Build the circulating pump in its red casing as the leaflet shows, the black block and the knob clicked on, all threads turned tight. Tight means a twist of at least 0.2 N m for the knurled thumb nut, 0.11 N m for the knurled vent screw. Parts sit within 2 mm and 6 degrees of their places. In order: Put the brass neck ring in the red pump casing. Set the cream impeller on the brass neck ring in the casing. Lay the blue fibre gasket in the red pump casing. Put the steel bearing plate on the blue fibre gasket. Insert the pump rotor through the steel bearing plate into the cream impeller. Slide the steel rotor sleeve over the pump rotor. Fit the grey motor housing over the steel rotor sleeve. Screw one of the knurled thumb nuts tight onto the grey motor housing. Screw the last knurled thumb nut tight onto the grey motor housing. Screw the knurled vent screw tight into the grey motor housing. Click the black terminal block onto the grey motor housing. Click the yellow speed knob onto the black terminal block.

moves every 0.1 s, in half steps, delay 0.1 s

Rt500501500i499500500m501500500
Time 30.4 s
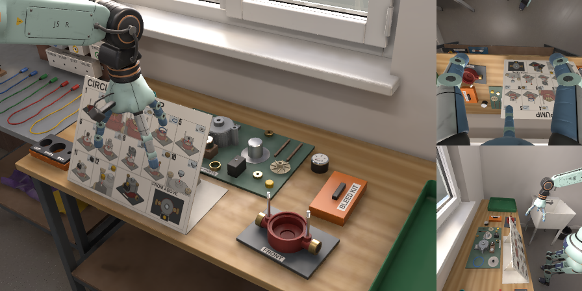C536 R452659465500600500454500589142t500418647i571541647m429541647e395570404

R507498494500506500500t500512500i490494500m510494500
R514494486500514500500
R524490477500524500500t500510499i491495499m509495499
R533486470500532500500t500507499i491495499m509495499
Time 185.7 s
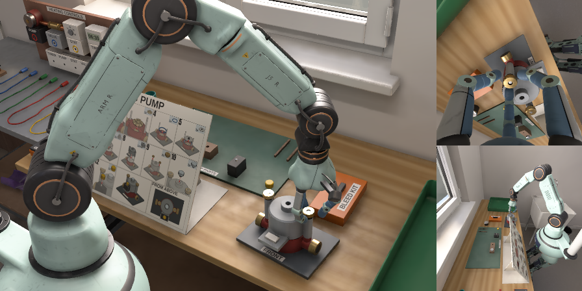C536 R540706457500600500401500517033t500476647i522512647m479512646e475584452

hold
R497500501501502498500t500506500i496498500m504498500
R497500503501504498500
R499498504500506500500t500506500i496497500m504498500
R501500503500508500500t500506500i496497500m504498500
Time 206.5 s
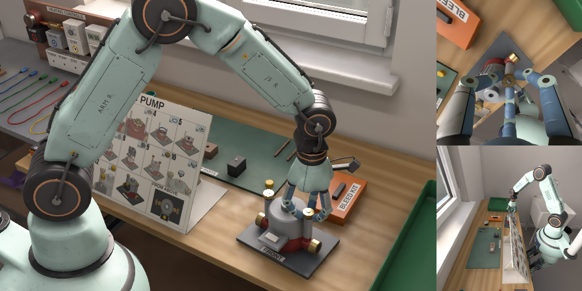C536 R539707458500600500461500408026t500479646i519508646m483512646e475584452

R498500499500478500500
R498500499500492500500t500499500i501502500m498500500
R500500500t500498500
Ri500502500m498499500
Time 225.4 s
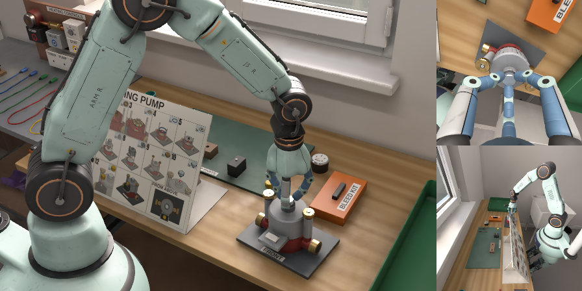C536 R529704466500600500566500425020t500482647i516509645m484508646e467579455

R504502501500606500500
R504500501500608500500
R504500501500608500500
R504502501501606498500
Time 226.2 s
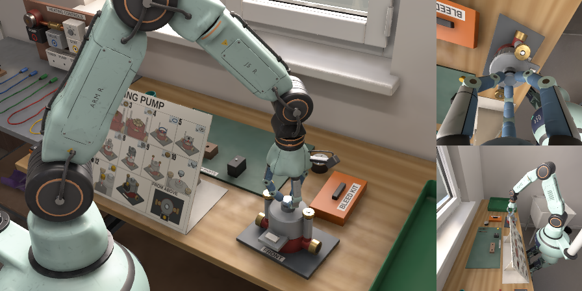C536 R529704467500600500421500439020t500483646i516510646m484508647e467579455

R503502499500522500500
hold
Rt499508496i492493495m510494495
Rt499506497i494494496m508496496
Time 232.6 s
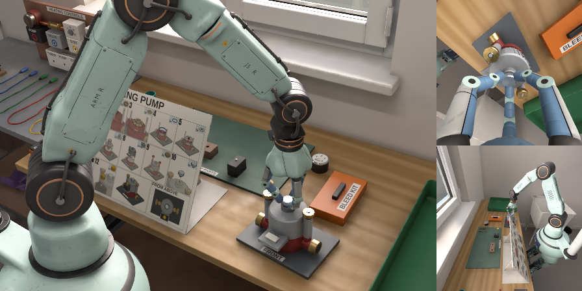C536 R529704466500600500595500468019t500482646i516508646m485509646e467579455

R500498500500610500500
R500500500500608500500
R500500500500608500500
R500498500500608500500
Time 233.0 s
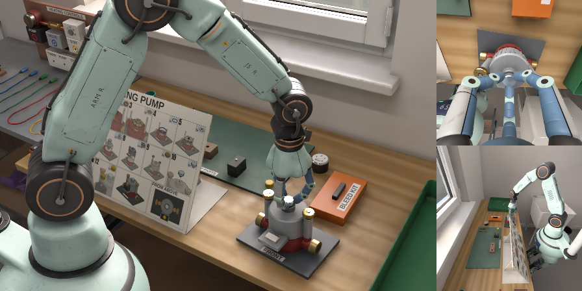C536 R529704466500600500540500408019t500482646i516508646m485509646e468579455

R500498500500610500500i484493492m514488491
R500500500500610500500
R500500500500608500500
R500498500500608500500
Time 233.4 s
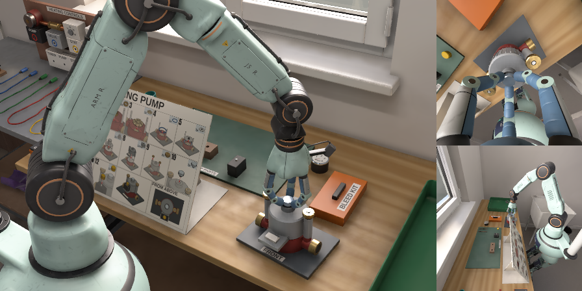C536 R529704466500600500460500408019t500482646i515508646m485509646e468579455

R500498500500608500500
R500500500500602500500
R500500500500562500500
R500498500500524500500
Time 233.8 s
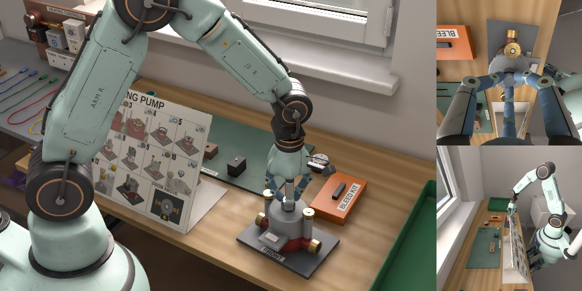C536 R529704466500600500408500461019t500482646i515509646m485509646e468579455

hold
hold
hold
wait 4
R500498500500496500500t500506497i492496496m507494496
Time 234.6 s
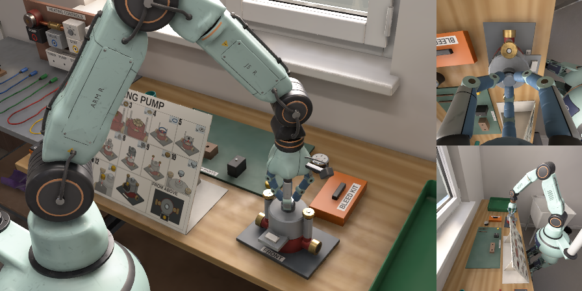C536 R529704466500600500406500465019t500482646i515509646m485509646e468579455

R500498500500490500500t500499500i499500500m501500500
R500498500500478500500t500498500i502501500m498501500
R500498500500464500500t500496500i504502500m497502500
R500498500500436500500t500496500m497502500
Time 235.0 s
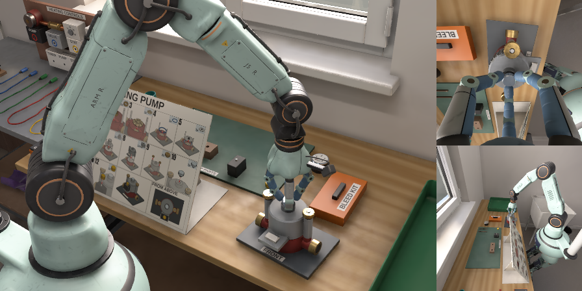C536 R529704466500600500411500453024t500480646i517510646m483509647e467579455

R500500500500408500500t500497500i503501500
R500500500500396500500i502501500m498502500
R500500500500394500500t500499500i502501500
R500500500500394500500
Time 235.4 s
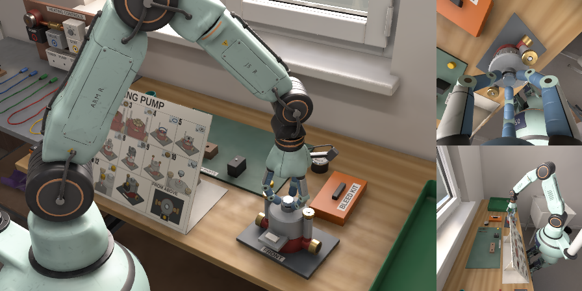C536 R529704466500600500461500408030t500477646i520511646m480511647e467579455

R500500500501392498500
R500500500501392498500
R500500500500392500500m499500500
R500500500500394500500
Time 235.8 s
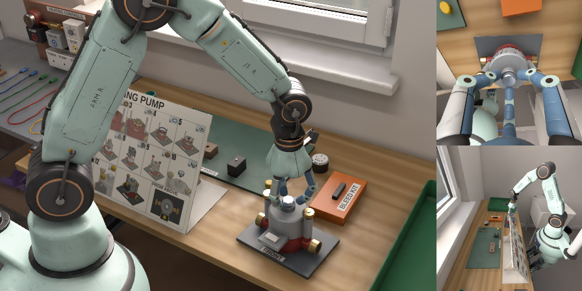C536 R529704466500600500541500409032t500476646i521512646m479512647e467579455

R500500500500394500500
R500500500500394500500
R500500500500394500500
R500500500500392500500
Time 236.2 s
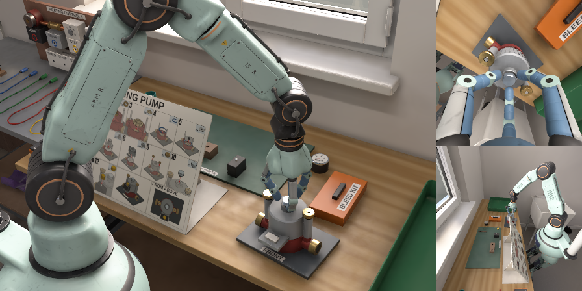C536 R529704466500600500594500467032t500476646i521512646m479512647e467579455

R500500500500394500500
R500500500500394500500
R500500500500394500500
R500500500500392500500
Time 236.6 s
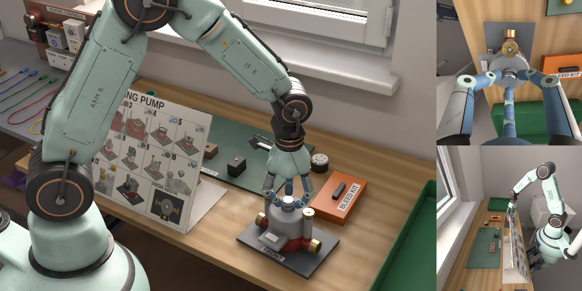C536 R529704466500600500589500545032t500476646i521512646m479512647e467579455

R500500500500394500500
R500500500500394500500
R500500500500394500500
R500500500501394498500
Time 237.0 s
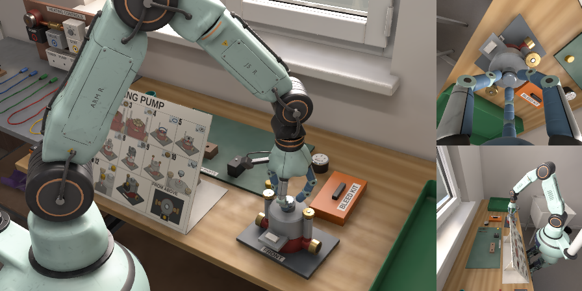C536 R529704466500600500528500596032t500476646i521512646m479512647e467579455

R500500500501394498500
R500500500498392499500
R500500500498392499500
R500500500500392500500
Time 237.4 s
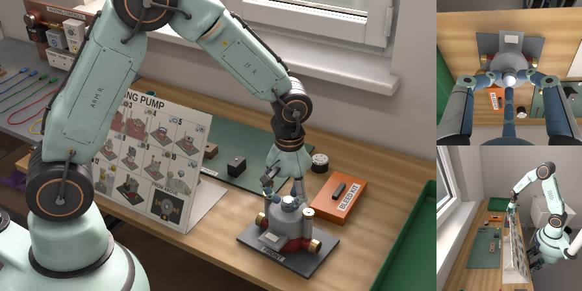C536 R529704466500600500450500586032t500476646i521512646m479512647e467579455

R500500500500394500500
R500500500500392500500
R500500500500400500500
R500500500500438500500
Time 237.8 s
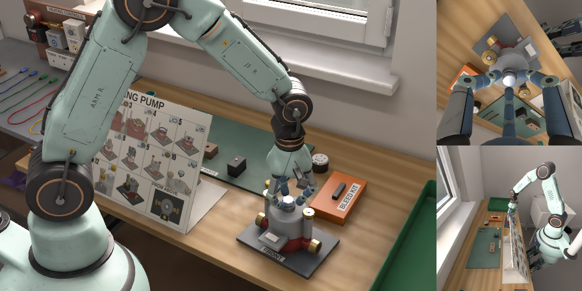C536 R529704466500600500403500523032t500476646i521512646m479512647e467579455

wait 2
R500500500500500500500
hold
Rt500504500i496498500m505498500
R500500500500502500500
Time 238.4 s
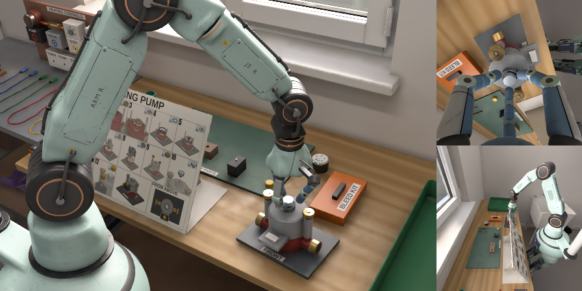C536 R529704466500600500400500506032t500476646i521512646m479512647e467579455

R500500500500504500500t500504500m505497500
R500500500500506500500t500504500i496498500m505497499
R500500500500508500500t500504500i496498500m505497499
R500500500500510500500t500499500i499499500m500500499
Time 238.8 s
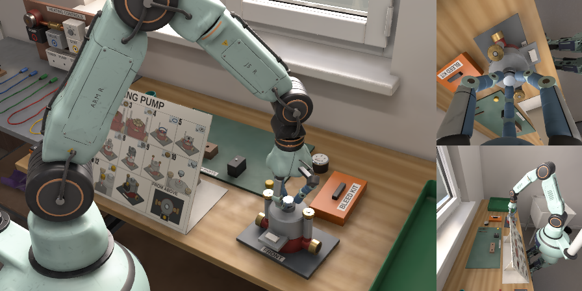C536 R529704466500600500400500509023t500481647i517510647m484510647e467579455

R500500500500520500500t500504498i495497497m507496497
R500500500500554500500t500509496i489494494m512492494
R500500500500590500500t500509496m512492494
R500500500500604500500t500509496i488495494m512491493
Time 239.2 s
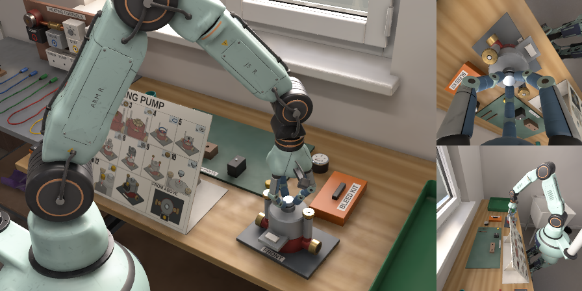C536 R529704466500600500408500539020t500482646i516508646m485510646e467579455

R500500500500608500500t500510495i486495493m513491492
R500500500500610500500t500511495i485494492m515490491
R500500500500610500500i484493492m515489491
R500500500500606500500t500511495
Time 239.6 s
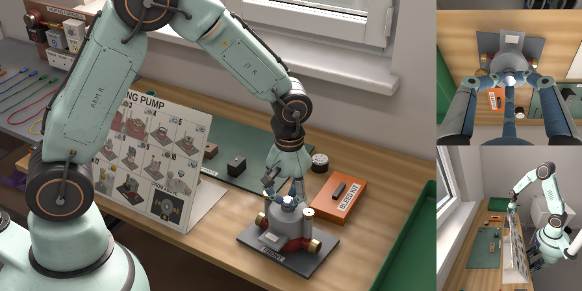C536 R529704466500600500466500594019t500482646i516508646m485509646e467579455

R500500500500608500500i484494492
R500500500500608500500
R500500500500608500500
R500500500502608501500
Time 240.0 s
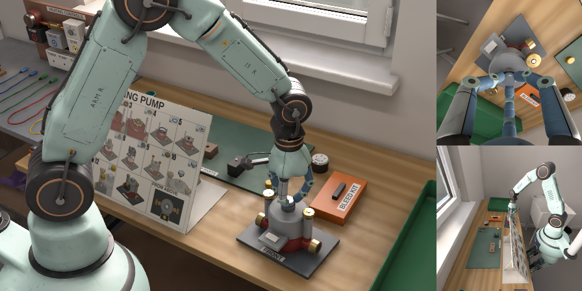C536 R529704466500600500536500593019t500482646i516508646m485509646e467579455

R500500500502610501500
R500500500500608500500
R500500500500610500500
R500500500500610500500
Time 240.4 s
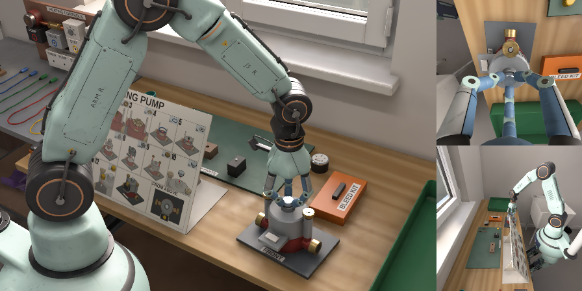C536 R529704466500600500596500528019t500482646i515508646m485509646e467579455

R500500500500608500500
R500500500500608500500
R500500500500610500500
R500500500500610500500
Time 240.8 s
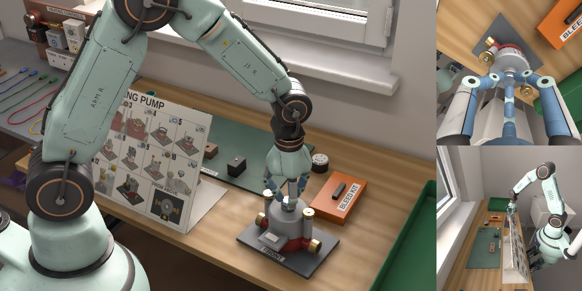C536 R529704466500600500586500448019t500482646i516508646m485509646e467579455

R500500500500608500500
R500500500500608500500
R500500500500606500500
R500500500500610500500
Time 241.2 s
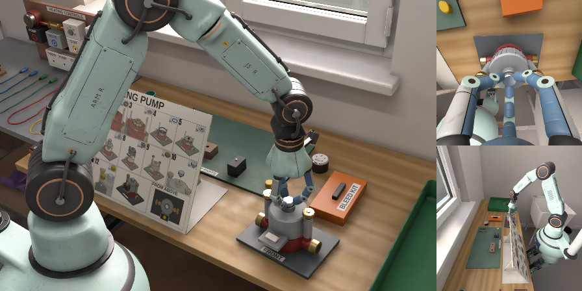C536 R529704466500600500521500402019t500482646i515508646m485509646e468579455

R500500500500608500500
R500500500500608500500
R500500500500608500500i484495492m515488491
R500500500500608500500
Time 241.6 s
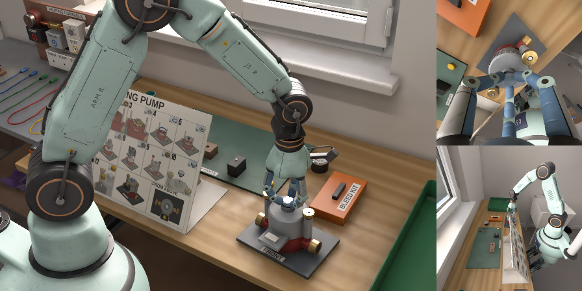C536 R529704466500600500442500418019t500482646i515508646m485509646e468579455

R500500500500600500500
R500500500500564500500
hold
Rt500508497i490497496m510492495
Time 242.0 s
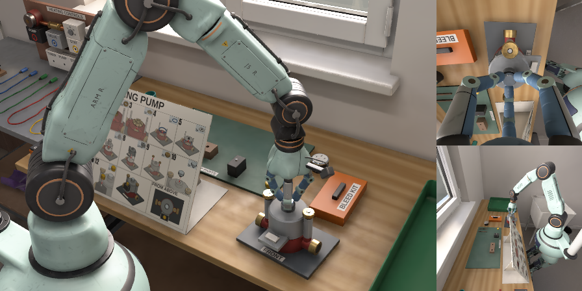C536 R529704466500600500407500464019t500482646i515509646m484508646e468579455

hold
Rm511492494
Rt500508496
hold
R500502500
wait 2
R500502500500498500500t500506497i492497496m509493495
R500502500500492500500t500502499i497499499m503498499
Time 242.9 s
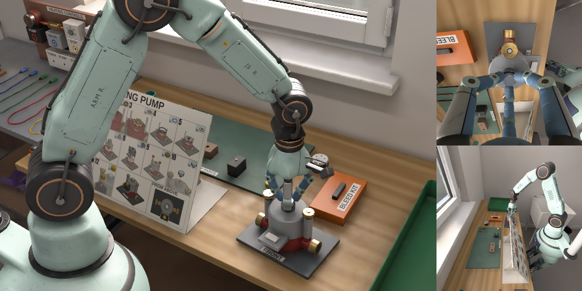C536 R529705466500600500407500463020t500482646i515509646m484509647e468579455

R500502500500480500500t500499500i501501500m499501500
R500502500500464500500t500497500i503502500m497502500
R499502502500434500500t500496500i504502500m497502500
R500500500500406500500
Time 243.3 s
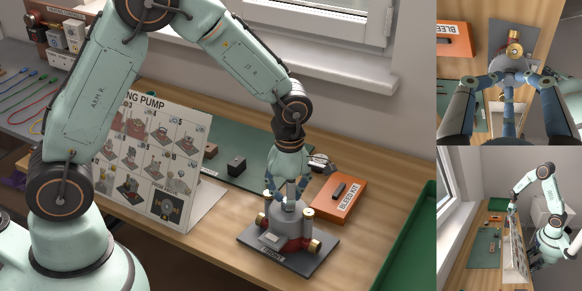C536 R529705466500600500417500444025t500480646i517511646m482510647e468579455

R500498500500396500500m497502500
R500500500501394498500t500499501i502501501
R500500500501394498500t500499501
R500500500500392500500
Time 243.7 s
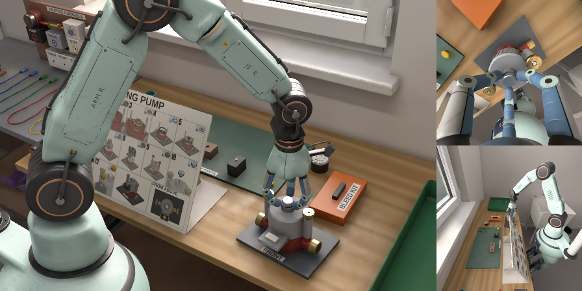C536 R529705466500600500480500402031t500477646i520512646m479512647e468579455

R500500500500392500500t500499500i501500500
R500500500500392500500
R500500500500394500500
R500500500500394500500
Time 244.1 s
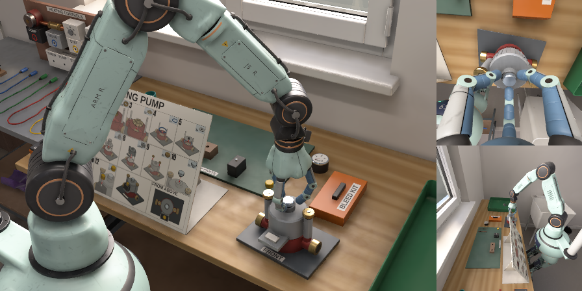C536 R529705466500600500558500418033t500476647i521512647m479512647e468579455

R500500500500394500500
R500500500500402500500
R500500500500440500500
R500500500500478500500
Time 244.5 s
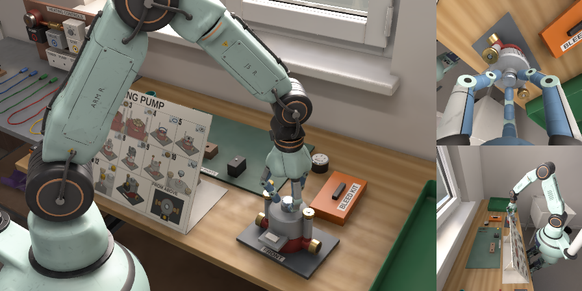C536 R529705466500600500598500478033t500476647i521512647m479512647e468579455

hold
hold
R500500500500504500500t500505500i496497500m505498500
R500500500500506500500
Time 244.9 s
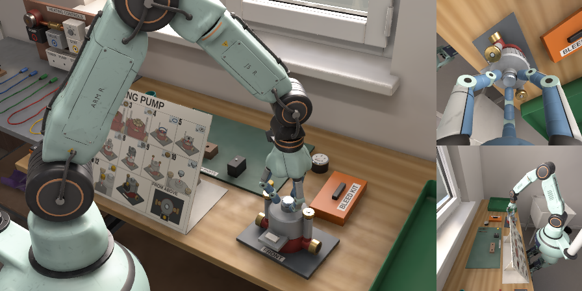C536 R529705466500600500598500482033t500476647i521512647m479512647e468579455

R500500500500506500500t500505500i496497500m505498500
R500500500500506500500t500505500i495498500m505497500
R500500500500510500500t500505500i495498500m505497500
R500500500500520500500t500503499i496498498m504497498
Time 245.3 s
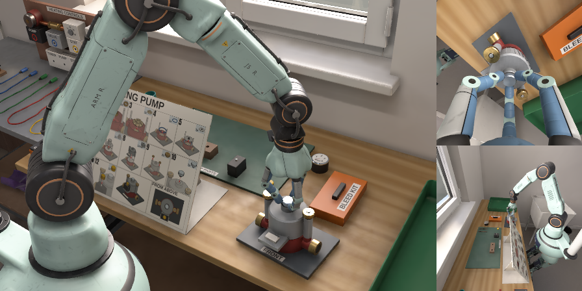C536 R529705466500600500597500478022t500482647i517509647m483510647e468579455

R502500501500554500500t500509495i488493493m512493493
R502502501500586500500t500515492i481489488m519488488
R500500500500598500500t500516491i480489487m520488487
R500500500500602500500i481490489
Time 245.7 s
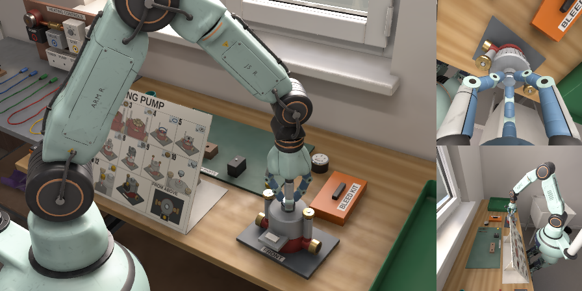C536 R529705466500600500576500436019t500483646i516508646m485509647e468579455

R500500500500604500500
R500498500500602500500m518487488
R500498500500590500500i480491488
R500500500500580500500
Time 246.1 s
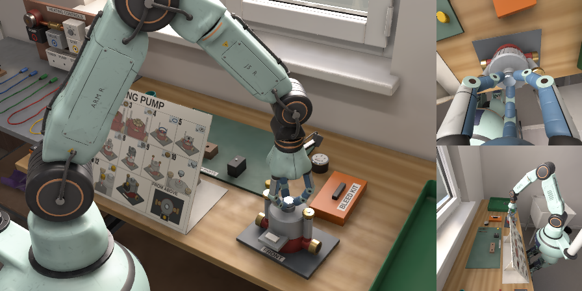C536 R529705466500600500510500401019t500483646i517507646m486511646e468579455

R500498500500564500500i478493489m516485489
R502500501500550500500i477496489m514482489
R502500501500528500500i476498489m513481489
Ri475499489m513480489
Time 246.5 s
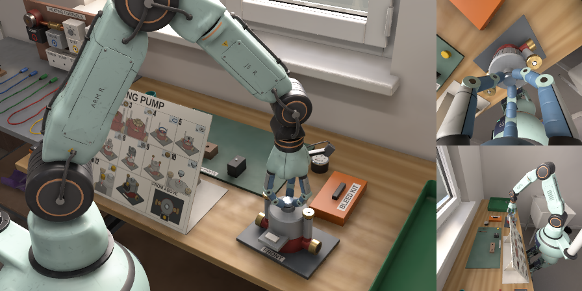C536 R529705466500600500468500405020t500483646i518503646m488513646e468579455

Ri475500488m512479488
hold
R501500498500506500500i474502488m512477488
R501500498500532500500
R500500500500558500500
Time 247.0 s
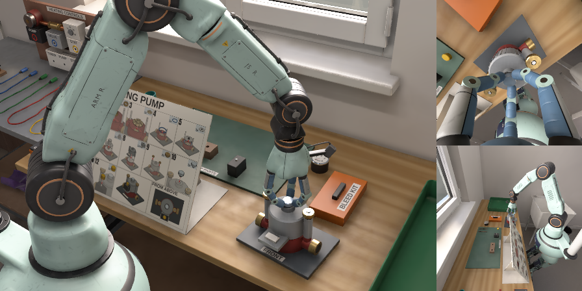C536 R529705466500600500466500406019t500483646i516505646m487513646e468579455

R498500499500558500500
R498500499500544500500t501515493i476501489m513476488
R498500499500524500500t501515493i475503489m512475487
Rt501515493i475505489
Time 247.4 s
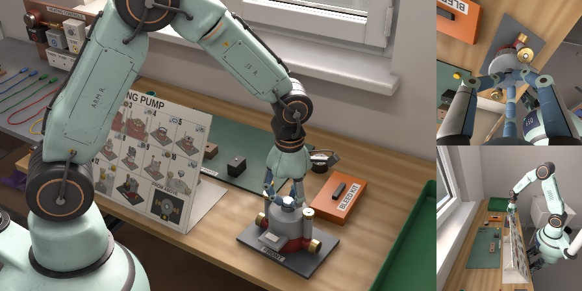C536 R529705466500600500434500425019t500483646i516504645m487513646e468580455

hold
hold
R499500502500498500500t500508496i489498495m508489494
R499500502500492500500t500501500i500499500m501500500
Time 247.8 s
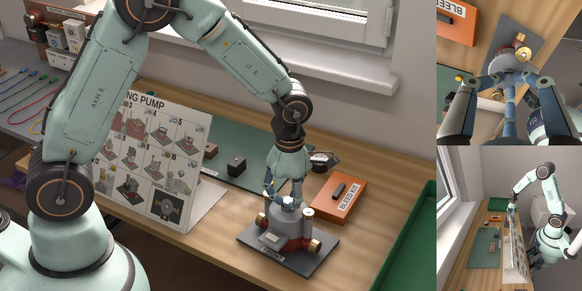C536 R529705466500600500432500427019t500483646i515507646m486511646e468579455

R499500502500482500500t500498500i502500500m498501500
R500500500500470500500t500496500i503502500m496502500
R500500500500462500500t500495500i503502500m495501500
R500500500500462500500
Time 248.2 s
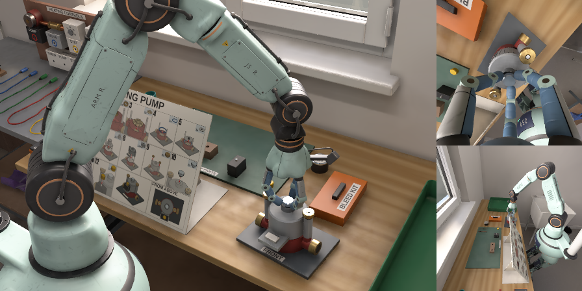C536 R529705466500600499446499416025t500479646i518508646m484513646e468579455

R500498500500476500500t500498500i502502500
Rt500499500i501502500m498499500
R500500500i501502500m498499500
hold
Rt500505500i496499500m503496500
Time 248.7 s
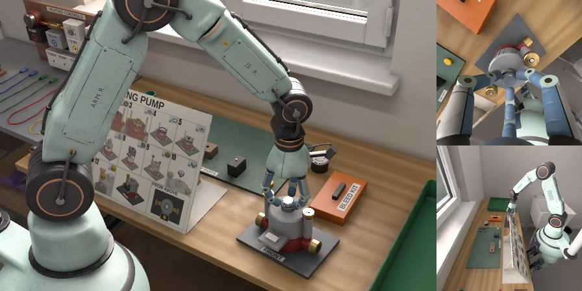C536 R529704466500600499459499409031t500476647i520510646m480513646e468579455

Rm504497500
R502500501t500505500m504497500
Rt500505500i496498500m504497500
Rt500505500m502499500
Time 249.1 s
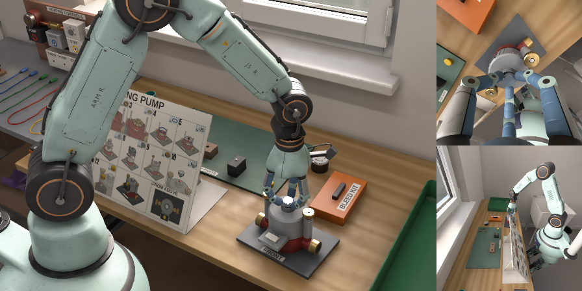C536 R529705466500600499459499409023t500481647i517510646m483510647e468579455

Rt500501499i499499500m502499499
Rt500512494i486492492m516491491
Rt500522487i473484481m528483480
Rt500529481i466480471m535479470
Ri467481473m534480472
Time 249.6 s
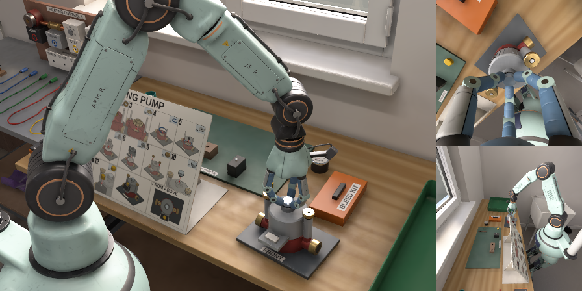C536 R529705466500600499459499409018t500484646i515508645m485509646e468579456

Rt500525484i469483476m532482475
R500498500t500521488i474486482m527484481
R500498500500504500500t500519489i475487483m526485482
R500498500502512501500t500519490i475487484m525485483
R500498500502520501500t500521488i474486482m527484481
R500498500500524500500t500523486i470484478m529482478
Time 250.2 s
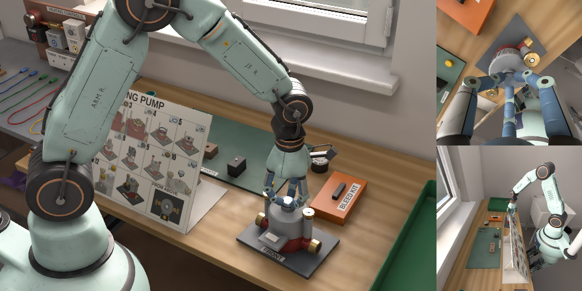C536 R529705467500600500455500411018t500484646i515508645m485510646e468580455

R500498500498524499500t500526484i467483475m531479474
R500498500500522500500t500527483i465483473m532478473
R500498500500522500500m531477473
R500498500500524500500m530476473
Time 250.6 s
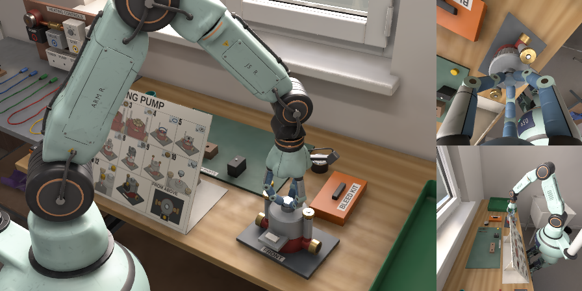C536 R529705467500600500440500420018t500484646i516507645m487511646e468580456

R500498500500524500500
R501500498500524500500i463487473m528474474
R501500498500522500500
R501500498500520500500i462489473m526472474
